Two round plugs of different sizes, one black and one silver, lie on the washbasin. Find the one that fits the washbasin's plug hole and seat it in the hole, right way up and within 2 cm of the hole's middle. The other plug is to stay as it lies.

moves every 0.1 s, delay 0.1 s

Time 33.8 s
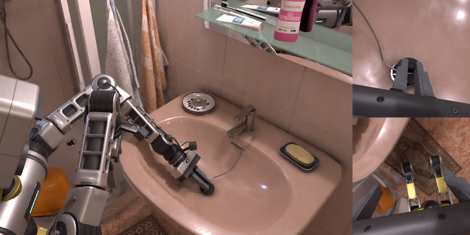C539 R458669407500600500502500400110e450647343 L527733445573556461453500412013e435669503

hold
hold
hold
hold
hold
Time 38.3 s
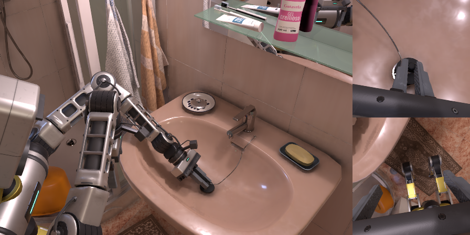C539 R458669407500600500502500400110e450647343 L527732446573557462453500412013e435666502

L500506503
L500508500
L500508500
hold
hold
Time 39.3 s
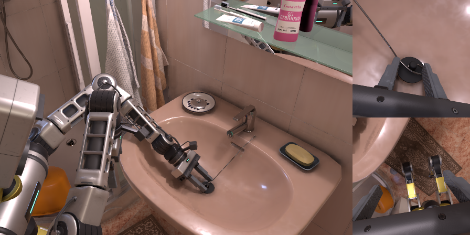C539 R458669407500600500502500400110e450647343 L527735447573557463454500411041e435668503

hold
hold
hold
hold
hold
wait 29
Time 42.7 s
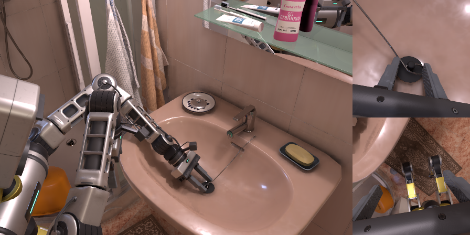C539 R458669407500600500502500400110e450647343 L527735447573557462454500411041e435669503

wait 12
L500499500
L499495501
L498489501
L495479503
L491469504
L486462506
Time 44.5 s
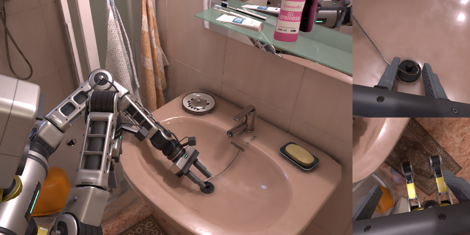C539 R459669407500600500502500400110e450647343 L525728448573557462454500411041e433663502

L483459509
L483460510
L484463509
L487471508
L491481505e485479486
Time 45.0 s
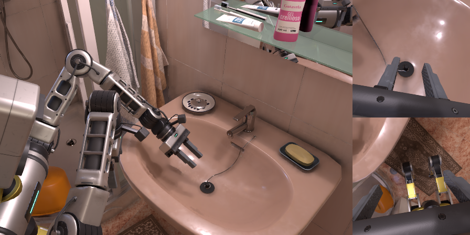C539 R458669407500600500502500400110e450647343 L516707452573557462454500411041e421639494

L495491503e492492496
hold
hold
hold
hold
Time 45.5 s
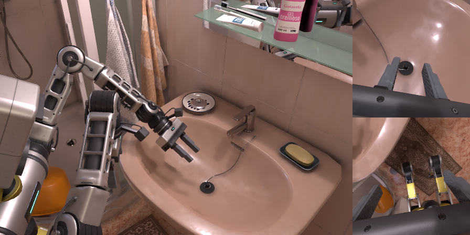C539 R458669407500600500502500400110e450646343 L514704453573557462454500411041e416633491

hold
hold
hold
hold
hold
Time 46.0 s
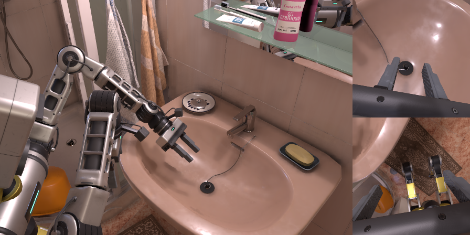C539 R458669407500600500502500400110e450647343 L515704453573557462454500411041e416633491

hold
hold
hold
hold
hold
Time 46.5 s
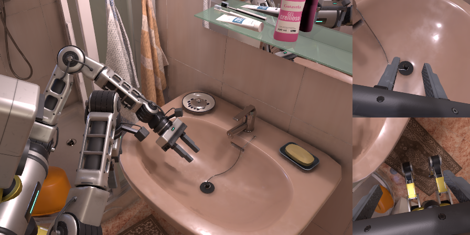C539 R458669407500600500502500400110e450647343 L515704453573557462454500411041e416633491

done
